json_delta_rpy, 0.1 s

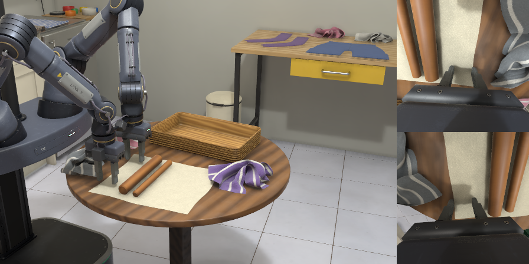R 434 -85 23, 0 0 -100, 100 6 0, 43. L 425 78 22, 0 0 -100, -100 -6 0, 42. Camera 1275 -1134 731, -42 82 -39, 89 45 0

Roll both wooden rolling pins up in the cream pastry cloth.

{"right": {"position": {"x": -0.5, "y": -0.3, "z": -2.1}}, "left": {"position": {"x": 0.2, "y": -0.4, "z": -1.9}}}
